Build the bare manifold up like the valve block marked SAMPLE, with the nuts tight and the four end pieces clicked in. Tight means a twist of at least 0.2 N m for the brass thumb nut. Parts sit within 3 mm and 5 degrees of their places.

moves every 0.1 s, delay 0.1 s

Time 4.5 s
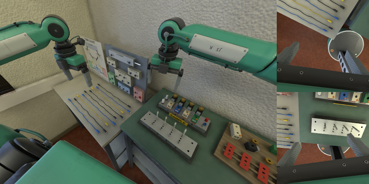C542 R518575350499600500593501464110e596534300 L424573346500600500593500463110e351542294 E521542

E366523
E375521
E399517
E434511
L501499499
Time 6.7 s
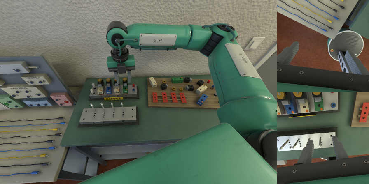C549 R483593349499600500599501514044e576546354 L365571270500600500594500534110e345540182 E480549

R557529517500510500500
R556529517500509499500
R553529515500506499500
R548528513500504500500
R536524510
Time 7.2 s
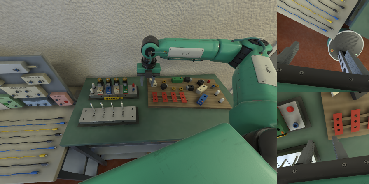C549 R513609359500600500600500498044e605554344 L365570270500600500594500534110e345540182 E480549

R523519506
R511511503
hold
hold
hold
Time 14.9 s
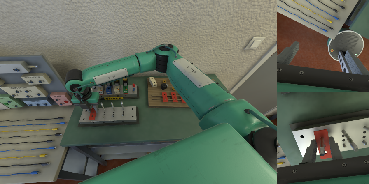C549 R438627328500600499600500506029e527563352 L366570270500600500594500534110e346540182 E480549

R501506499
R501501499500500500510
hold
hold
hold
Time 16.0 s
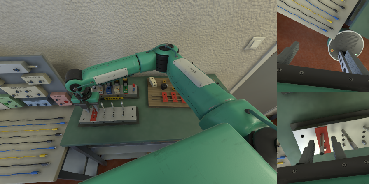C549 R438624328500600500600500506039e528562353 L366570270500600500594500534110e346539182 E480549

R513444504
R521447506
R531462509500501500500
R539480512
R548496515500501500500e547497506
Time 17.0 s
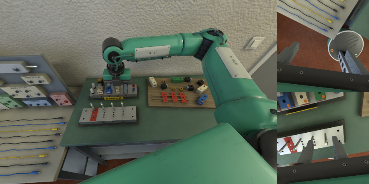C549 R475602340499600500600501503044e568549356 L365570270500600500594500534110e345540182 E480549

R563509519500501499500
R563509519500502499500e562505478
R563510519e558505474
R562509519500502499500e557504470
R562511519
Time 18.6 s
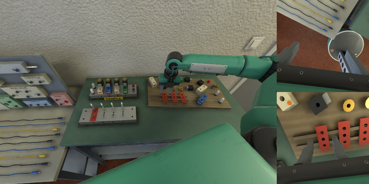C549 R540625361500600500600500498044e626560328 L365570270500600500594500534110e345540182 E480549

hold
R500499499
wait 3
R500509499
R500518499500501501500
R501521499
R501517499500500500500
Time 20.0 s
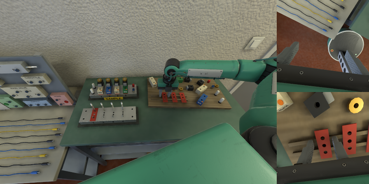C549 R540634361500600500600500498044e626563328 L365570270500600500594500534110e345540182 E480549

R501500499500500500469
hold
hold
hold
R499493499
R494485497
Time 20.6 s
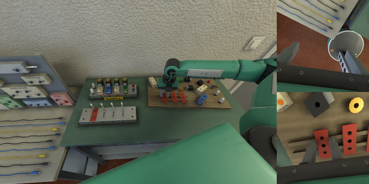C549 R540634361500600500600500498029e626563328 L365570270500600500594500534110e345540182 E480549

R482479493
R470478488
R458478484500499500500
R451478482e462493530
R448478481500498500500e457490531
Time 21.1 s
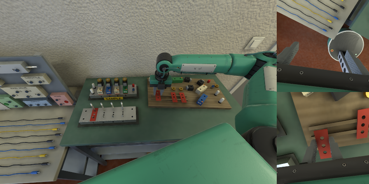C549 R527624356500600500600500498029e618561335 L365570270500600500594500534110e345540182 E480549

R447479480
R447480480500498501500
R447480480500498501500
R447481480500498501500
R447481480500498501500e444490517
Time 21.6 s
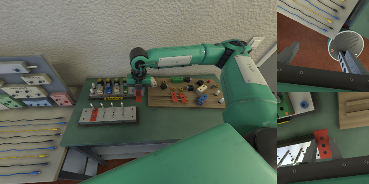C549 R495612345500600500600500502029e591557350 L365570270500600500594500534110e345540182 E480549

R447482480500498501500e443488513
R447482480500498501500e442489509
R447485479500498500500e439491505
R447488480
R453498482500499501500
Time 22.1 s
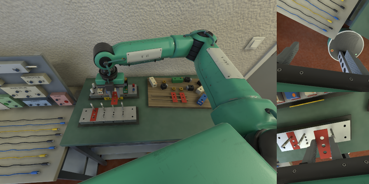C549 R466603334500600500600500505029e559551357 L365570270500600500594500534110e345540182 E480549

R462507485
R476514491
R489517495
R497511498
hold
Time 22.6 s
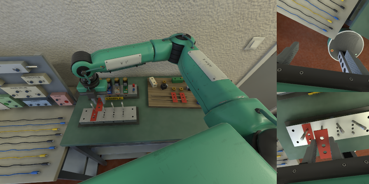C549 R451609328500600500600500506029e541553356 L366570270500600500594500534110e346540182 E480549

hold
hold
hold
hold
R503500499
hold
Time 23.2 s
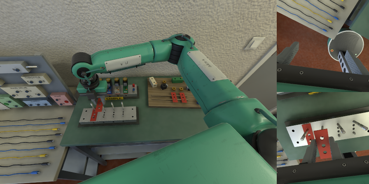C549 R450609329499600500600501506029e540554356 L365570270500600500594500534110e346540182 E480549

hold
R501499500
hold
hold
R501502499
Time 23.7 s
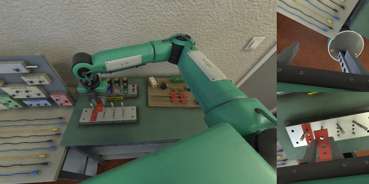C549 R451609329499600500600501506029e540554356 L365570270500600500594500534110e345540182 E480549

R501505498
R501508498
R501508499
hold
R501500500
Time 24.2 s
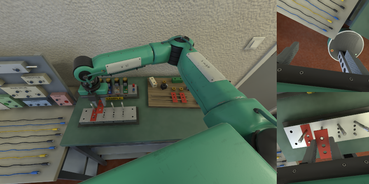C549 R451613328500600500600500506029e540556356 L365570270500600500594500534110e345540182 E480549

hold
hold
R501507499
R501516499
R501525499
R501529499
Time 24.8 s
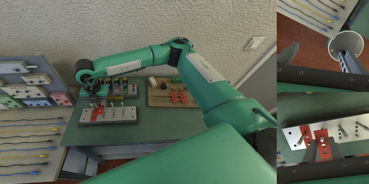C549 R450616328499600500600501506029e540558356 L365570270500600500594500534110e345540182 E480549

R501525499
R501519499
R501514499
R501511499
R501506499
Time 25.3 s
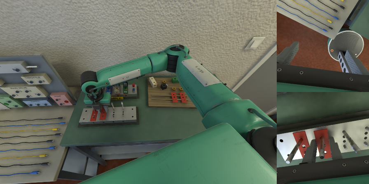C549 R450629328500600500600500506029e539564355 L365570270500600500594500534110e345540182 E480549

R501502499500500500510
hold
hold
hold
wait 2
R502488500
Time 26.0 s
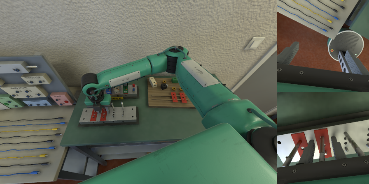C549 R450631328500600500600500506039e539566355 L365570270500600500594500534110e345540182 E480549

R502475500
R504460501
R507450501500500500505
R514444504
R522447506
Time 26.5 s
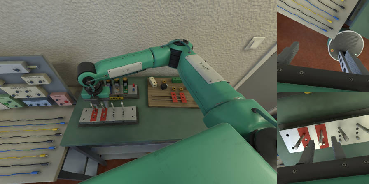C549 R452615329499600500600501506039e541557356 L365570270500600500594500534110e346540182 E480549

R532463509e530477501
R540481511e539488501
R549496514500501500500
R556505517500502500500
R561509518500502499500
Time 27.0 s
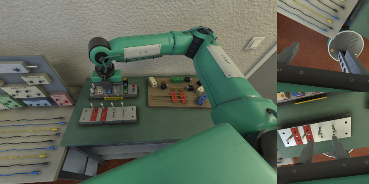C549 R469599334499600500600501505044e561548356 L365570270500600500594500534110e346540182 E480549

R563509518500502499500
R563509518
R564509518500501499500e565506477
R564509519500502499500e563505472
R563509519e559505468
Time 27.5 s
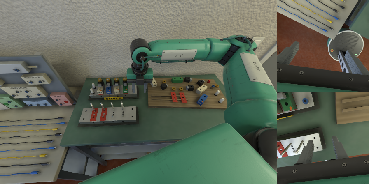C549 R503604344499600500600501502044e596553348 L365570270500600500594500534110e345540182 E480549

R563510518499502499500e557505464
R563509518500502499500
R563509519500502499500
R561512518
R552521515500501500500
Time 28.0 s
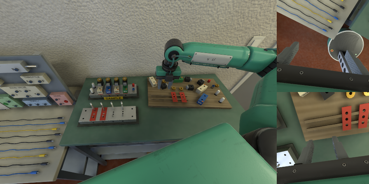C549 R536609355500600500600500499044e626555328 L365569270500600500594500534110e345539182 E480549

R541529512
R524530507
R510526502
R503515500
hold
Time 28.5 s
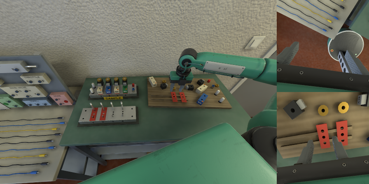C549 R555623361499600500600501498044e636559316 L365569270500600500594500534110e345539182 E480549

hold
hold
hold
hold
R499499499
R498499499
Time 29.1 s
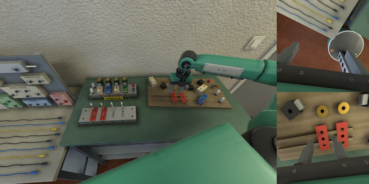C549 R555624361500600500600500498044e636560316 L365569270500600500594500534110e345539182 E480549

hold
hold
hold
R501509499e497498503
R502519499
R501522499
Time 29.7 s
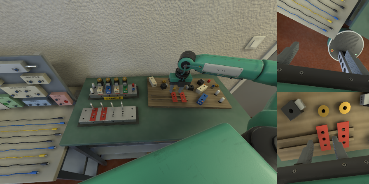C549 R554626361500600500600500498044e636560317 L365570270500600500594500534110e345539182 E480549

R501519499
R500510499
hold
R500500499500500500460
R500500499500500500460
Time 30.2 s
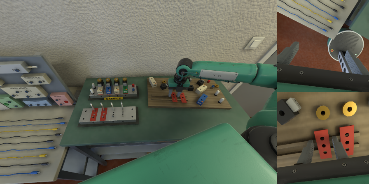C549 R555634361500600500600500498044e635562317 L365570270500600500594500534110e345540182 E480549

R500500499500500500460
hold
hold
R501500499500500500460
R501500500500500500500
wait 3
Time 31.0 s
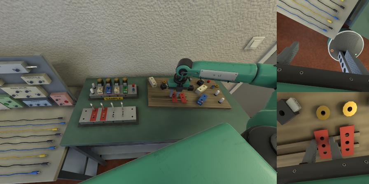C549 R555634361500600500600500498029e635562317 L365570270500600500594500534110e345540182 E480549

R497492498
R492484496
R478479491
R463478486
R451478483500499500500
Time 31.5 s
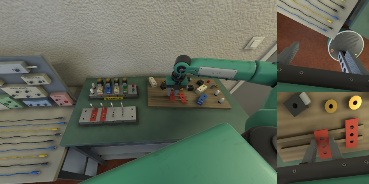C549 R548628359500600500600500498029e633561320 L365570270500600500594500534110e345540182 E480549

R443479481500498500500e462497539
R441481479500498500500e454494541
R441481478500498500500e451495539
R441482478500498501500e446494537
R440483479500498501500
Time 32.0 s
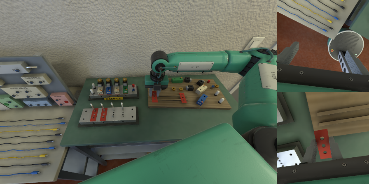C549 R520618349501600500600499501029e612559339 L365571270500600500594500534110e345540182 E480549

R440482479500498501500
R440482479500497501500
R441484479
R441486479500498501500e435492515
R444490480e436492509
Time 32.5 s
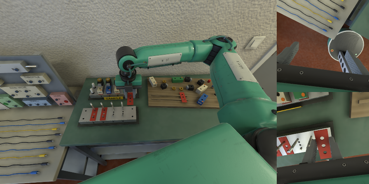C549 R487608338500600500600500505029e579555354 L365570270500600500594500534110e345539182 E480549

R450496482
R465504486
R479508492
R492508496
hold
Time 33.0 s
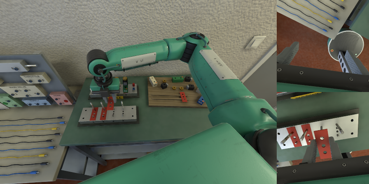C549 R464608329500600500600500506029e553553357 L366569270500600500594500534110e346538182 E480549

hold
hold
hold
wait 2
R503499500
hold
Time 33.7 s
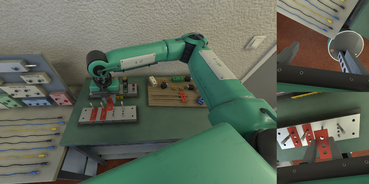C549 R463608329500600500600500506029e553553357 L365569270500600500594500534110e346538182 E480549

hold
hold
R501503498500499500500
R500506497
R501508498
R501507499
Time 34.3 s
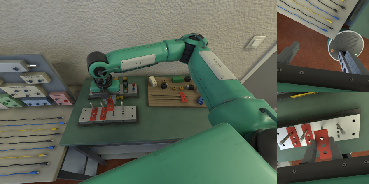C549 R463609329500600500600500507029e553554357 L365569270500600500594500534110e346538182 E480549

R502504499
hold
hold
hold
R501507500
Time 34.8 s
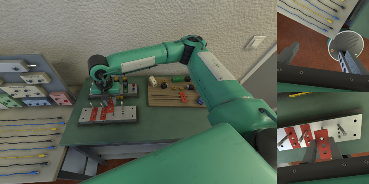C549 R464611329500600500600500507029e553555357 L365569270500600500594500534110e346538182 E480549

R501516500
R501525499
R500529499
R501526499500500501500
R501520498
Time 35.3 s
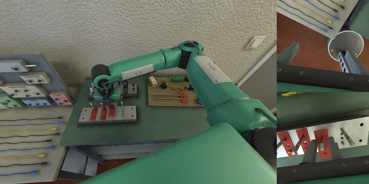C549 R463623329500600500600500507029e552561357 L365569270500600500594500534110e346538182 E480549

R501514499
R501511499
R501506499499500500500
R501501499499500500510
hold
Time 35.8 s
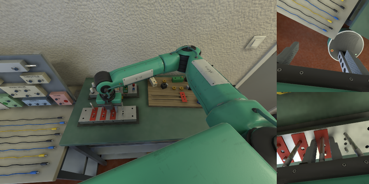C549 R463629329500600499600501507033e552566356 L365569270500600500594500534110e346538182 E480549

hold
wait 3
R502489499
R502476500
R503460501
R507449501501500500505
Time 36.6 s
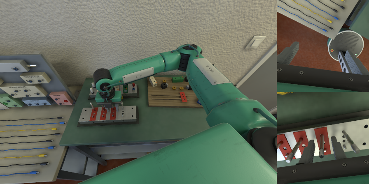C549 R463624329499600499600501507039e553563357 L365569270500600500594500534110e346538182 E480549

R514444503
R522447506
R532463509e531478497
R541481511500501499500
R550497514500502499500
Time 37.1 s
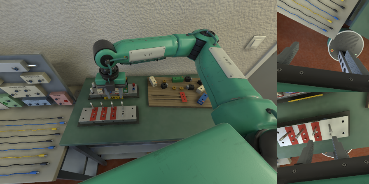C549 R472599332499600500600501507044e563549356 L365569270500600500594500534110e346538182 E480549

R557506516
R562509517500502500500
R563509517
R564509517500502499500e564508472
R564509517e561506467
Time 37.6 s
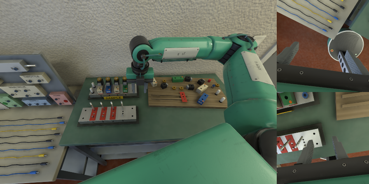C549 R502600341499600500600501503044e596552348 L365568270500600500594500534110e345538182 E480549

R564509518500502499500e559506462
R564509518e553506459
R564509518500502499500e550506456
R563509518e544504455
R563510517500502499500
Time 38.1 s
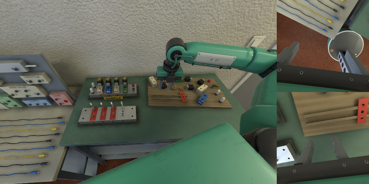C549 R533606350499600500600501501044e627556327 L365569270500600500594500534110e345539182 E480549

R561512517
R552521514500501500500
R540529511
R524530507
R510525503
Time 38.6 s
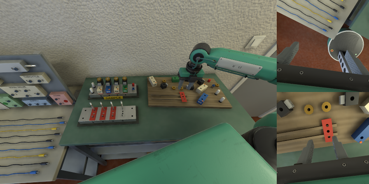C549 R566616360499600500600501498044e643558306 L365568270500600500594500534110e345538182 E480549

R503515500
hold
hold
hold
hold
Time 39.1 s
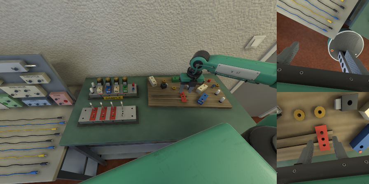C549 R569624360500600500600500498044e643559305 L365569270500600500594500534110e345538182 E480549

hold
R499499500
R498499499
R499499499
hold
hold
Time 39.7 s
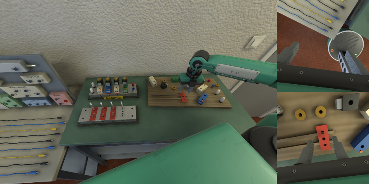C549 R568623360500600500600500498044e643559305 L365569270500600500594500534110e345538182 E480549

R501509499e498496503
R501518499
R500521499
R500519498
R501510499
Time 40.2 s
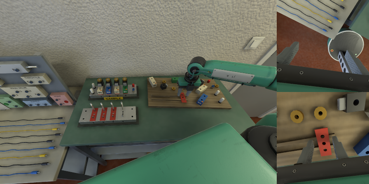C549 R568632360500600500600500498044e643560306 L365570270500600500594500534110e345539182 E480549

hold
R501499499500501500460
R500499499500501500460
R500500499500500500460
R500500499500500500490
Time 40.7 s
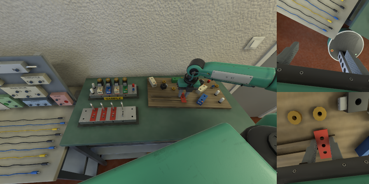C549 R569634360500600500600500497029e643560306 L365570270500600500594500534110e345539182 E480549

R500499499500500500490
R501499499500500500490
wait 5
R497492499
R491484497
R477480492
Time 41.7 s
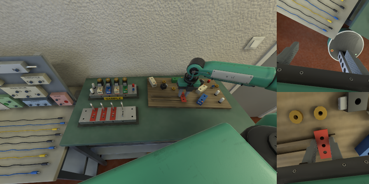C549 R568632360500600500600500497029e642560306 L365570270500600500594500534110e345539182 E480549

R463480487500499500500
R450480483
R443481481500498500500
R440483479500497500500e465498544
R440484479
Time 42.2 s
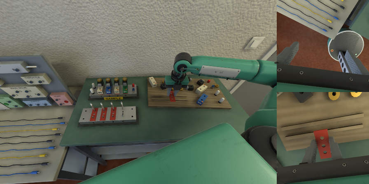C549 R543622352500600500600500500029e633561320 L365570270500600500594500534110e345539182 E480549

R440484480500498500500
R440485479500498501500
R440485480500498501500
R440485480500498501500e438494536
R440486480500497501500
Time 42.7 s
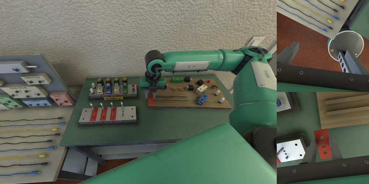C549 R510613341500600500600500503029e607560343 L365570270500600500594500534110e345539182 E480549

R441487480
R444489480500499501500
R450492482500499501500
R463497487
R477502492
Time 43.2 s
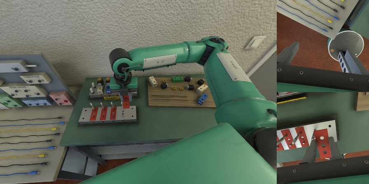C549 R483607332500600500600500506029e573556355 L365569270500600500594500534110e346539182 E480549

R490503496
hold
hold
hold
hold
hold
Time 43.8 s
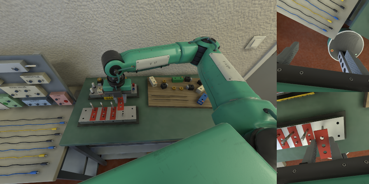C549 R476608330500600500600500506029e565557356 L365569270500600500594500534110e345539182 E480549

R502500499
R503500499
hold
hold
hold
R501502499
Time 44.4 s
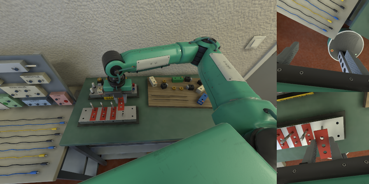C549 R476608330500600500600500506029e566557356 L365569270500600500594500534110e346539182 E480549

R501505499
R501507499
R501507499
R501504499
hold
